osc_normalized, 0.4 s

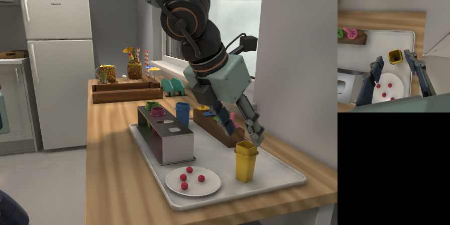R 495 -358 126, 58 3 -81, 3 -100 -1, 59. Camera 64 -686 323, 57 77 -29, 81 -59 -1

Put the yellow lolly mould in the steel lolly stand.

[0.060, -0.005, -0.109, -0.012, 0.001, -0.020, 0.14]
